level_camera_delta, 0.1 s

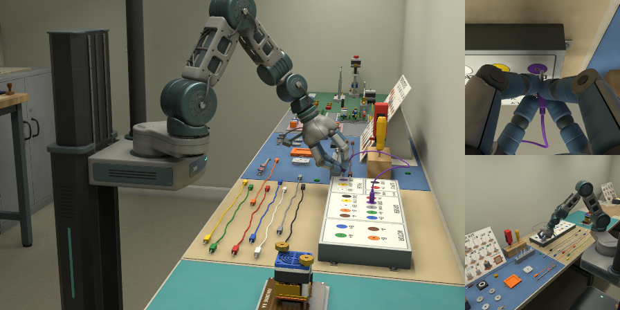R 312 442 1640, 55 83 -11, 72 -40 57, 15, tips 0 -15 156, 8 0 154, 0 19 155, -19 0 156. Base. Camera 525, 0 24 97, 100 -1 0

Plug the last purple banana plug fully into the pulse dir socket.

R500500500500500500485t500524484i469500474m500466476r534500476 B500500500
